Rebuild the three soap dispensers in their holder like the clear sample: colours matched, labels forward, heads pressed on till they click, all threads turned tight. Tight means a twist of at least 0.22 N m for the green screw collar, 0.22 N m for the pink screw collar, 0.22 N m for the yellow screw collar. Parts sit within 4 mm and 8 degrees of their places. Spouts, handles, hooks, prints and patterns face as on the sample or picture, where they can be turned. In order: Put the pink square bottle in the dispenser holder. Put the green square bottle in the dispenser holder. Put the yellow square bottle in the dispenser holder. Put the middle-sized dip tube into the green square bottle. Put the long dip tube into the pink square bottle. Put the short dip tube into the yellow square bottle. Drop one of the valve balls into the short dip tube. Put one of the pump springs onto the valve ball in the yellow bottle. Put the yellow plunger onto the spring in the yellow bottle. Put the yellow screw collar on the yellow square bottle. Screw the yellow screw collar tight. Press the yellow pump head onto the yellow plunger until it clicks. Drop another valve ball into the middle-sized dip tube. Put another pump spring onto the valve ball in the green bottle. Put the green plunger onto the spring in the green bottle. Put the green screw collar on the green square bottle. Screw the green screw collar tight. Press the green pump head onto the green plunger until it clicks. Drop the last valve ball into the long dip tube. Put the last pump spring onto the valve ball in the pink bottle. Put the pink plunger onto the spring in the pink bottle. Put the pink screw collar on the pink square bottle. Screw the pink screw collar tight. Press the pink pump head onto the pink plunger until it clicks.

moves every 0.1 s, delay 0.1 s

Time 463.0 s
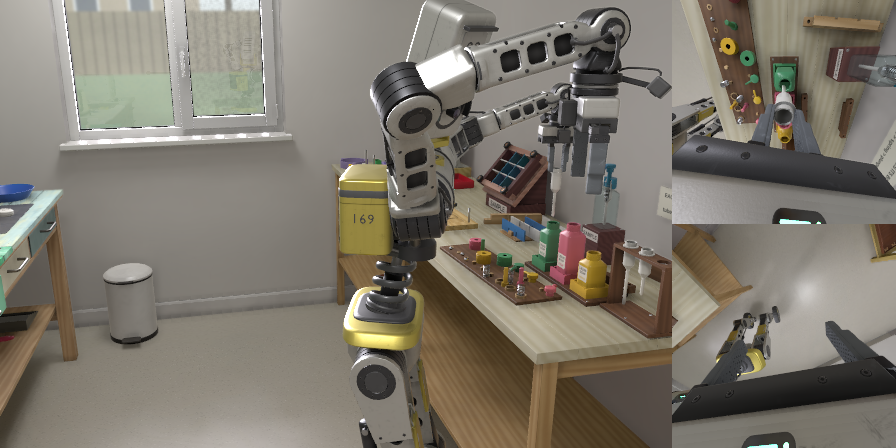C516 R591551481500600501481501402110e522518476 L659592698500600500600500497026e591563698

hold
hold
hold
hold
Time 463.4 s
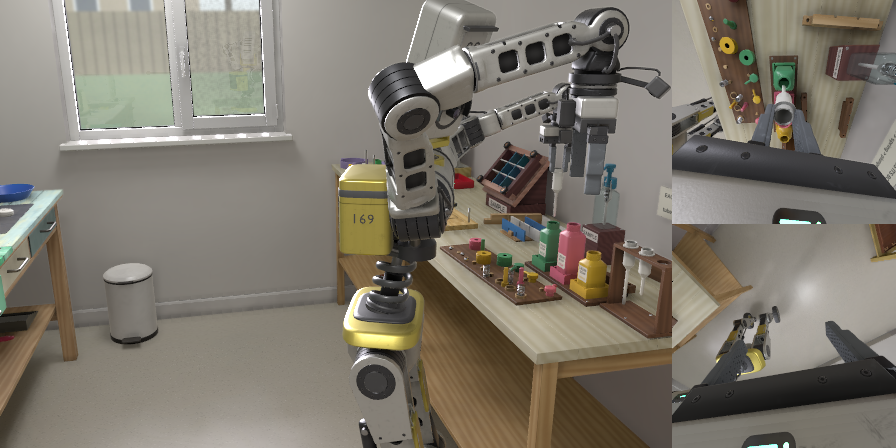C516 R590551481500600501481501402110e522519476 L659592698500600500600500496026e592563698

L500509501
L500521501
L500534501
L500541501
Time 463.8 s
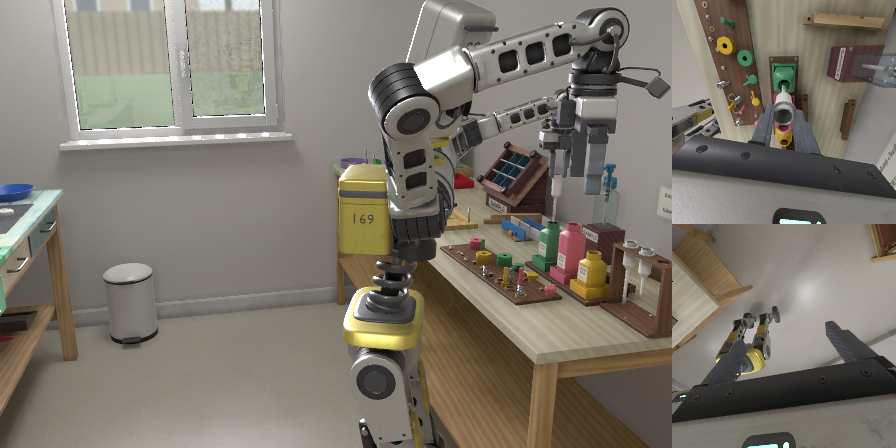C516 R590551480500600501481501402110e522519476 L659598698500600500600500496026e591564698

L500542501
L500539500
L500532500
L500526500
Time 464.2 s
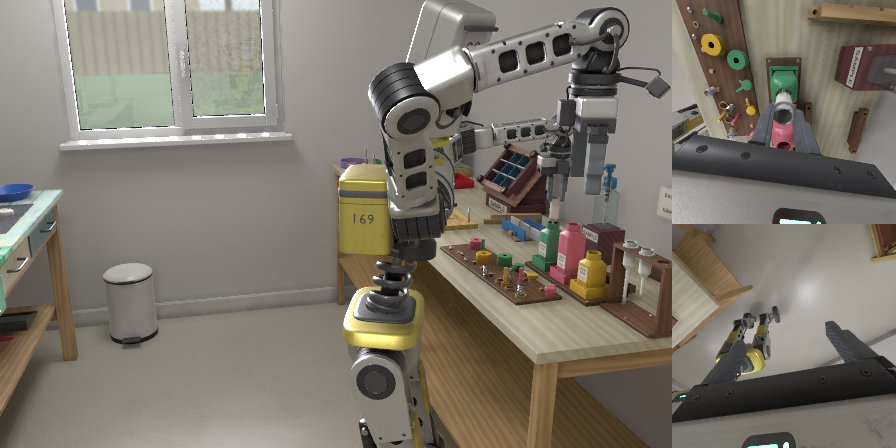C516 R590551481500600501481501402110e522519476 L659615698500600500600500496026e588569700

L500523500
L500523500
L500521500
L500517500
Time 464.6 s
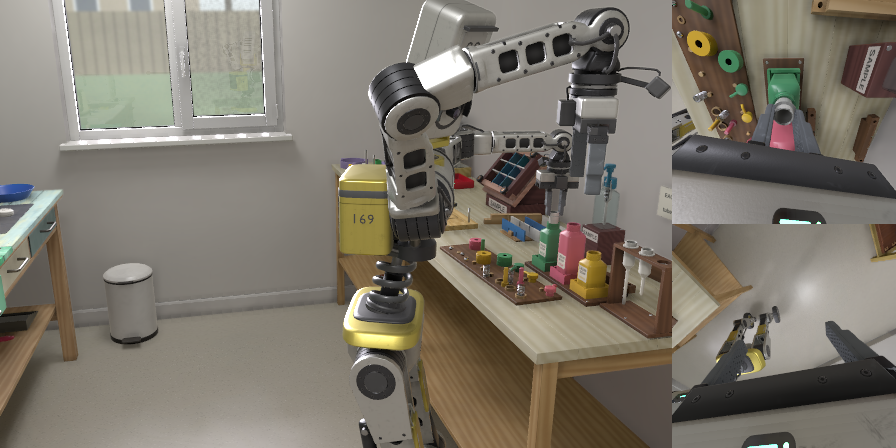C516 R590551480500600501481501402110e522519476 L659626698500600500600500496026e587571701

L500510500
hold
hold
hold
L500500500500500500517
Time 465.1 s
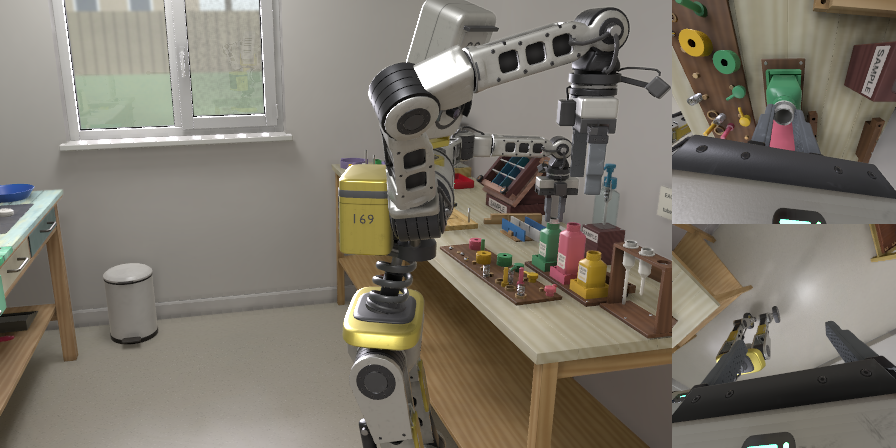C516 R590551480500600501481501402110e522519476 L659629698500600500600500496026e587572701

hold
hold
hold
L500495500
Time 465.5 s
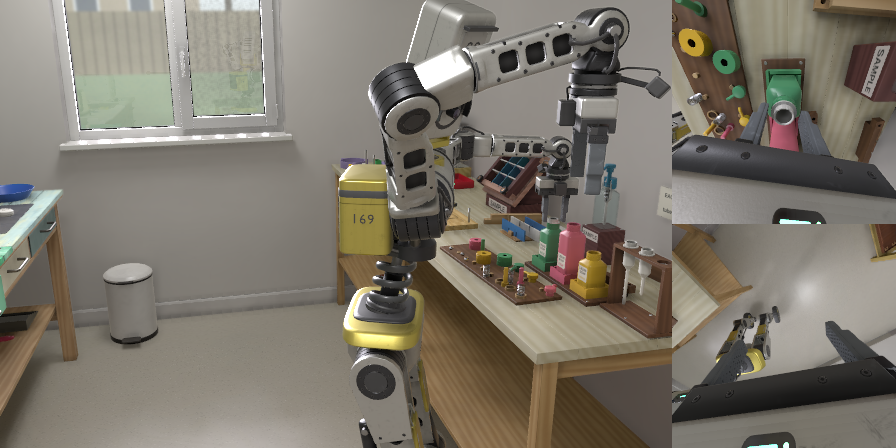C516 R590551480500600501481501402110e522519476 L659629698500600500600500496043e587572701

L501488499500501500500
L503482490500504500500
L507480476500507500500
L512482463500509500500
